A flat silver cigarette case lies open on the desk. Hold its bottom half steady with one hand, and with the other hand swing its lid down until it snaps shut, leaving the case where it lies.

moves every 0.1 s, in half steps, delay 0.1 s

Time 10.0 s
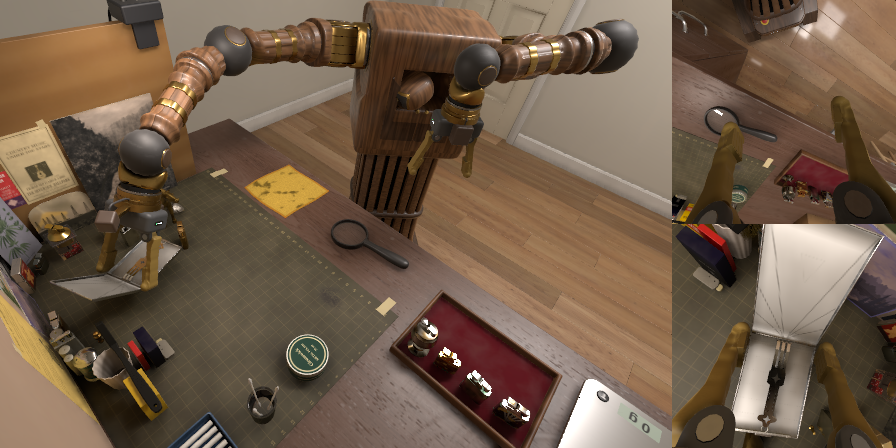C545 R422636344481585450406500534075e451574447 L564612405500600500600500505100e633550438

hold
R511490505500506500500
R519486499500514500500
R533480491502522499500
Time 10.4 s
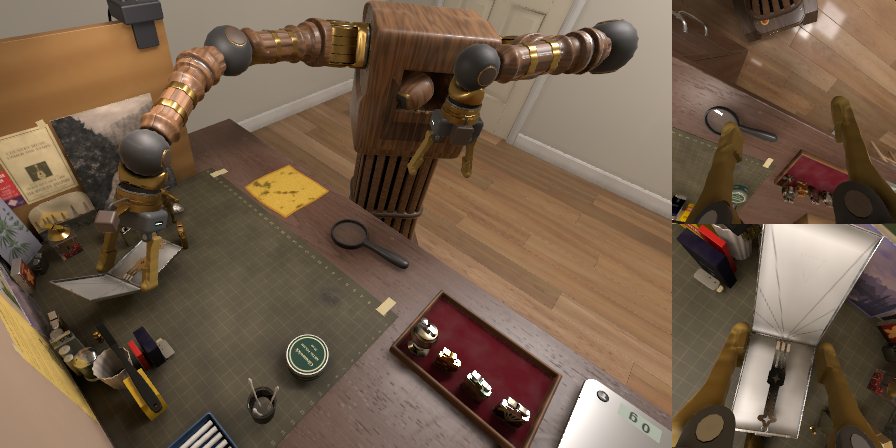C545 R423636343481585451407500536075e451573446 L564612405500600500600500505100e633550438

R543478488503530500500
R556478492503538500500
R568482502503544500500
R583488516501548502500 L498498504498494504500
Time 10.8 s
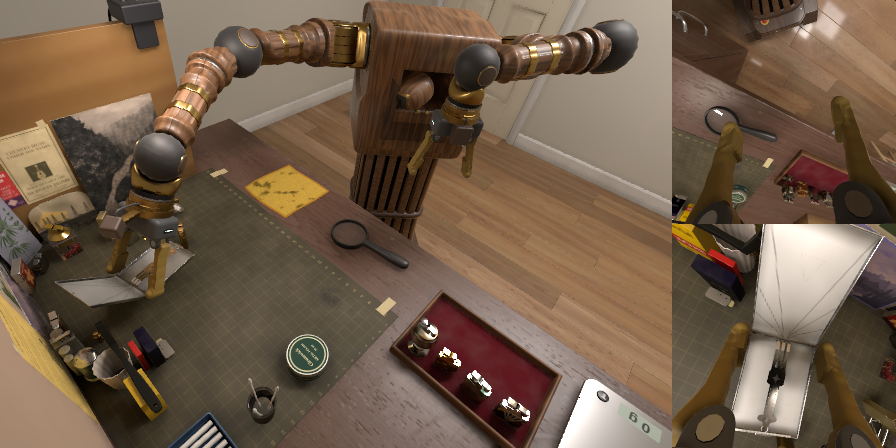C545 R429634340474586456413500550075e457572442 L564612405500600500600500505100e633550438

R597498536498550501500 L496500501496486508500
R608510553497546502500e551464475 L493500500492474513500
R614518566497544502500 L490502497492464516500
R616526572497538502500 L487502499490458520500
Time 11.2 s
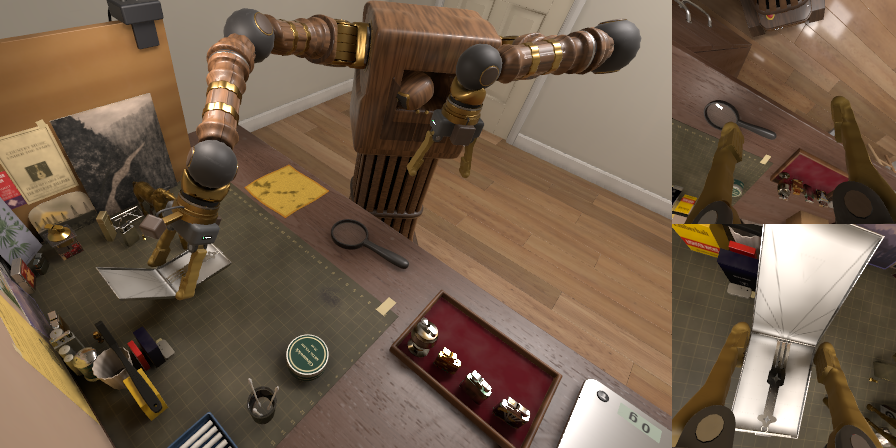C545 R444634344463585463428500570075e464563440 L563612405496600498599504513100e634550438

R617530573498532501500 L486502498491454521497
R613534571498524501500 L485504496490452524500
R606534569500516500500e556494475 L485502496492452526496
R589532559e547504476 L482504496494454526500
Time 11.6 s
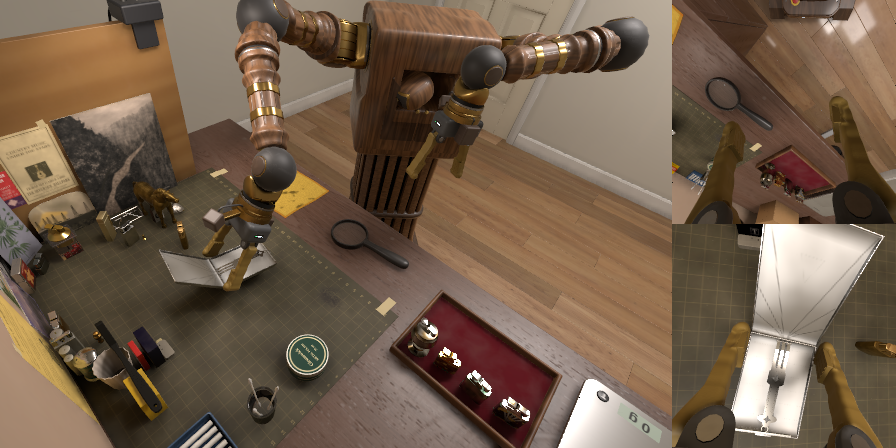C545 R462639354457584468441500581075e470554439 L561613404486599491592516536096e638549439

R572528549e537514476 L482502496494454526500
R549524534500502500500 L481504494496454528500
R529522523 L481504494497454530500
R515520514 L480504492499456530500
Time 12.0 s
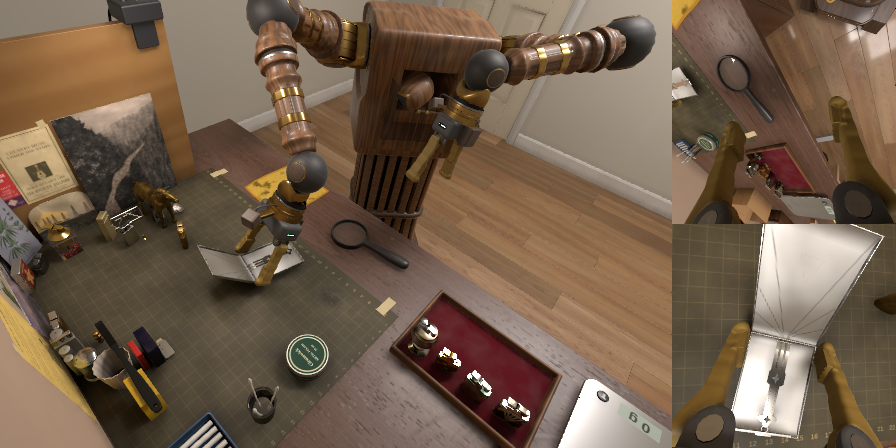C545 R473644360456584470443500582075e475551438 L558613402476596483577529557096e641548440

R507520510 L476504495501456532497
R502514506 L475506493501456532500
R499508506500500500519 L474508494503456532500
L473508493503458532500
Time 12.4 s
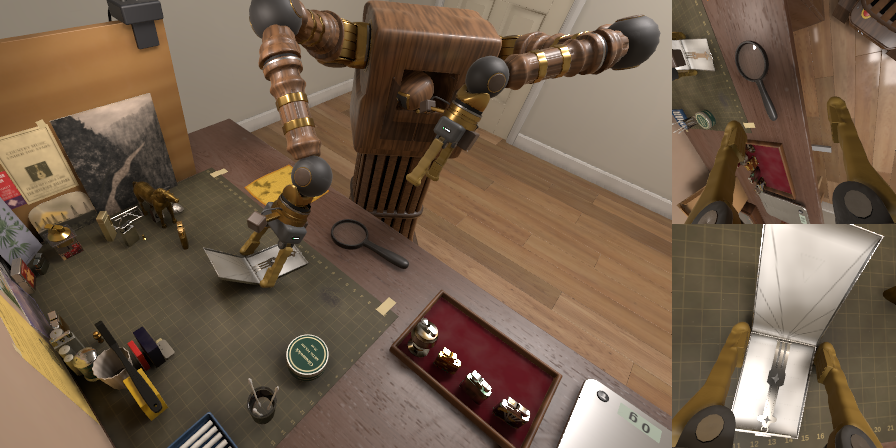C545 R474646361456584469443500582075e477552437 L555614401465591476556540573093e643548441

R497502507 L470508489505458534500
R495482506500500497500 L467508492505460534500
R494456502502498496500 L466510490506460535497
R484420495504496492500 L463512490509462536500
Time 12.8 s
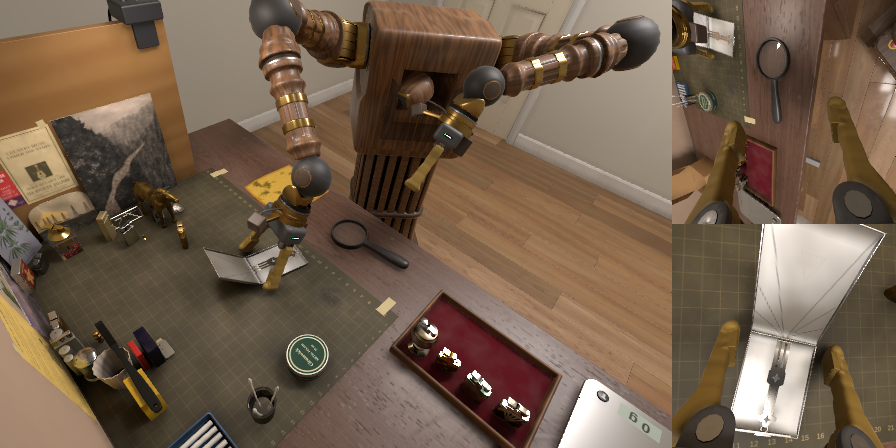C545 R474646361456585470443500582094e477552437 L550616399456584469530546583093e644548441

R472392486508494487500 L461514491510462537500
R449386470510492483500e459516512 L457516489510462537500
R427396457512490479500 L456518490511464539500
R409430450512488476500 L455518488511466536500
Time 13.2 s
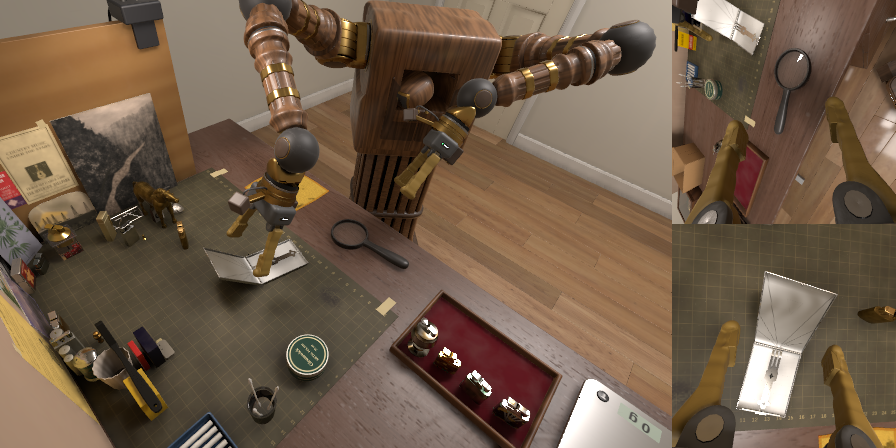C545 R470631358463589472440501580094e471548442 L544618396447577463504545589090e642550440

R400466444514488475460 L455518488511468536500
R409510452512488476460 L455518488513470535500
R426544462510488480460 L452520488513472535500
R446566480507490485460 L451522486513474535500
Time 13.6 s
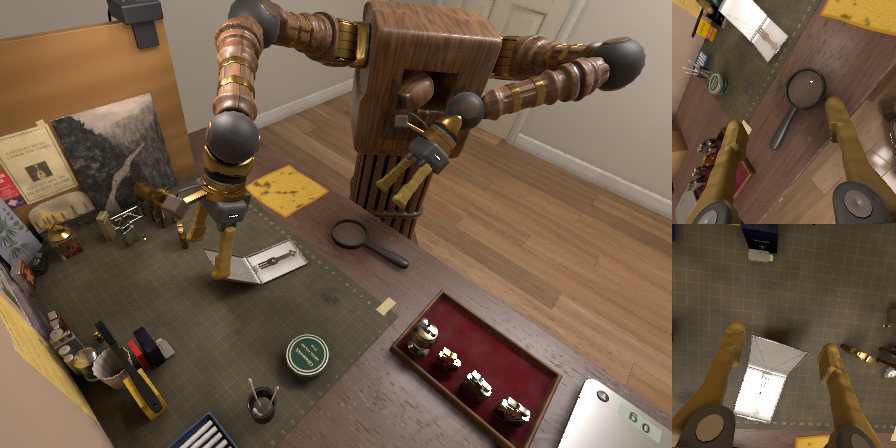C545 R455626349477595477436503577075e466557440 L537621394440568458480538591090e640557436

R468566493503494490460 L447524484514474537500
R484554505501496494460 L440526482517472540500
R494532509499498498471 L434530481518472542500
L426534480517472544500
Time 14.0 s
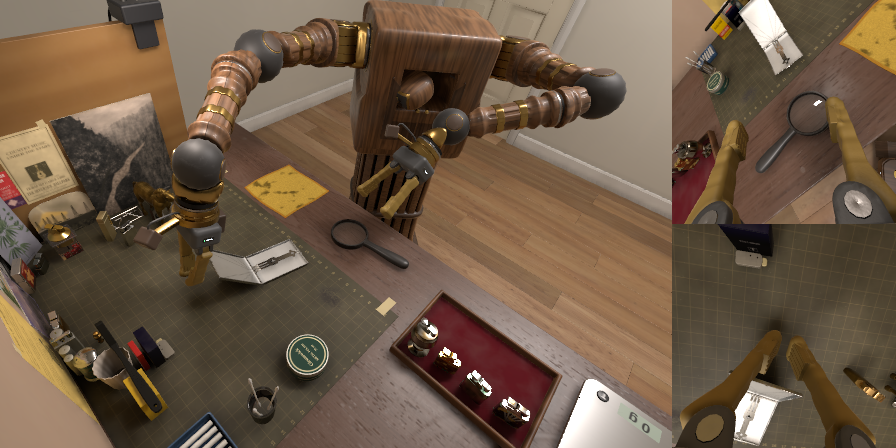C545 R449636345484596479434505575000e468570435 L529625390434560455461524589090e637570432

L414540473517474544500
L402548467517478540500
L394554466512484531500
L396554469507490520500
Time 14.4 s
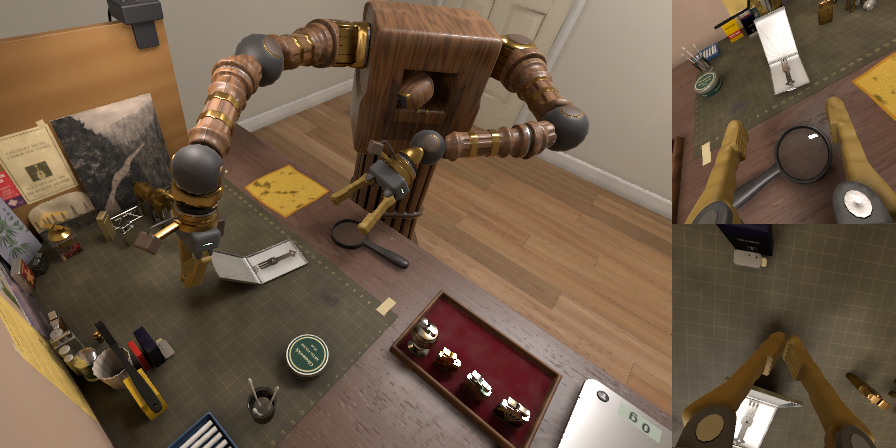C545 R449638345484596479433505574000e469571434 L515631386428549451446505584090e629589430

L415544478
L439530485
L465516493
hold
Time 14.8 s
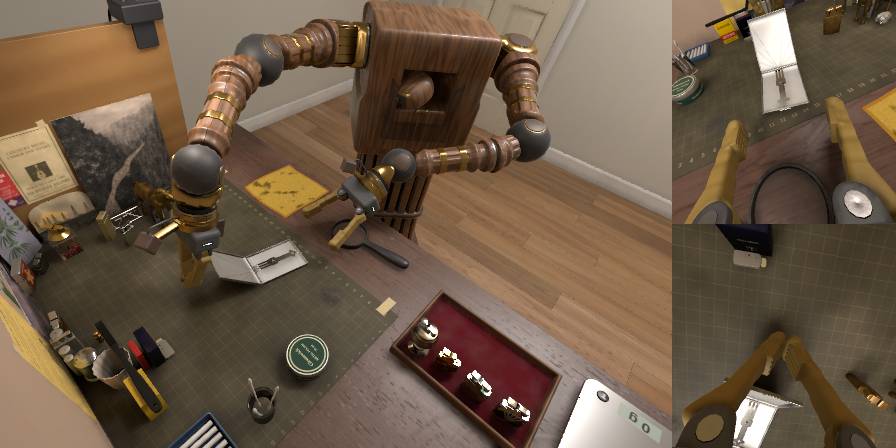C545 R449638345484596479433505574000e469571434 L502638381427545449443500582090e615600432

hold
hold
hold
hold
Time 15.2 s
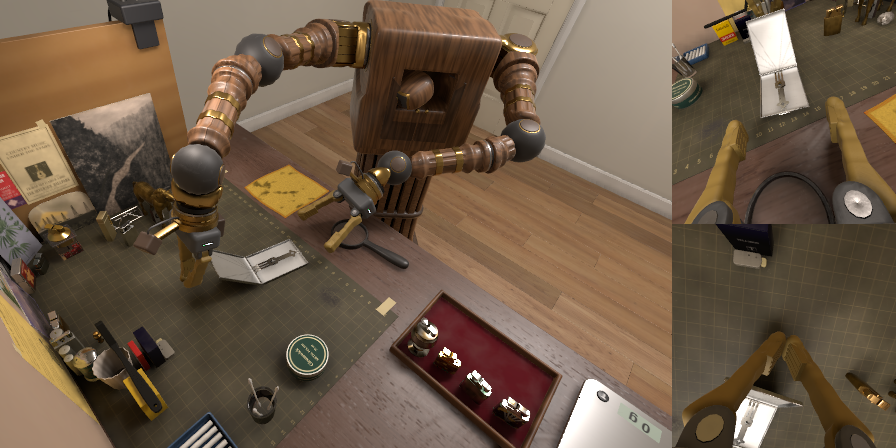C545 R449637345484596479433505574000e469571434 L501638381427545449443500582090e613600432

hold
L501500509
hold
hold
